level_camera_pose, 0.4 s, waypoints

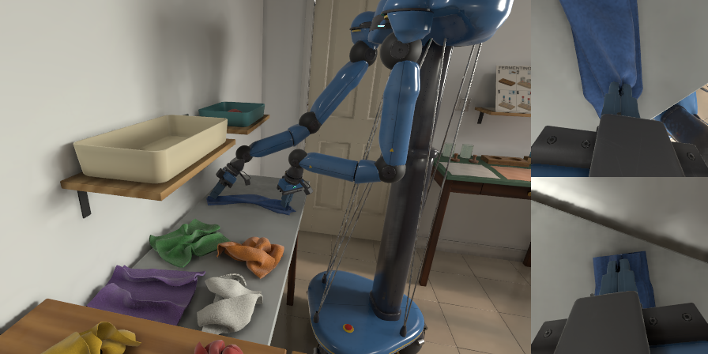R -212 546 1221, -59 79 -20, -31 0 95, 4. L 95 548 1156, -16 95 27, 85 -1 53, 5. Base. Camera 577, 1 35 94, 100 -2 0
R447636555441579480469500595004 L524637539484595527585499553005 B500500500

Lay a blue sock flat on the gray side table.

R447639554443580481469500595006 L524639538485595525585499553007
